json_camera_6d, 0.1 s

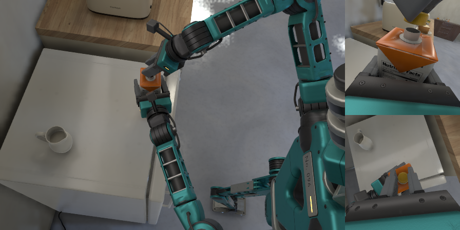R -69 -139 828, -61 23 76, 25 -86 45, 26. L -77 -108 924, -23 -79 57, 97 -17 17, 75. Camera 954, 8 -44 -89
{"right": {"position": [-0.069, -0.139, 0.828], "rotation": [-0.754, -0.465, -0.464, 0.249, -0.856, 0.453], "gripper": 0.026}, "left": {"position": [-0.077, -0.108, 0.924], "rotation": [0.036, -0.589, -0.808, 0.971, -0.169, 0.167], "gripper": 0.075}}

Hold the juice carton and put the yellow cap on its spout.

{"right": {"position": [-0.069, -0.138, 0.829], "rotation": [-0.752, -0.466, -0.466, 0.250, -0.856, 0.453], "gripper": 0.021}, "left": {"position": [-0.076, -0.109, 0.923], "rotation": [0.039, -0.591, -0.806, 0.972, -0.165, 0.168], "gripper": 0.070}}
